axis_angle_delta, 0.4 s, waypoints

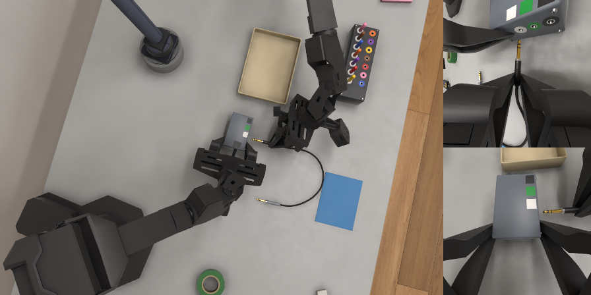R 248 -146 828, -10 61 -78, 99 13 -2, 50. L 333 -110 827, -25 -60 -76, -9 80 -60, 7. Camera 263 -256 1683, -5 11 -99, 92 38 0

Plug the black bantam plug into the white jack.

right position: 0.0 0.0 0.0; gripper: 4.5
left position: -0.2 0.1 0.0; rotation: 0.41 0.62 -0.67 0.6; gripper: 0.3
